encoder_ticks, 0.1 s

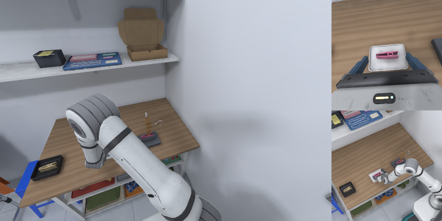R joints -37 44 115 -123 35 -24, 606 280 75, 75 -3 -66, -4 -100 0, 110. Torso joints 503. Base. Camera 3 117 768, 73 -30 -61, -38 -92 0
1625,2551,3354,649,2443,1779,110,503,0,0,2048

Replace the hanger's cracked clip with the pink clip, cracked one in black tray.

1636,2596,3326,617,2449,1805,102,503,0,0,2048
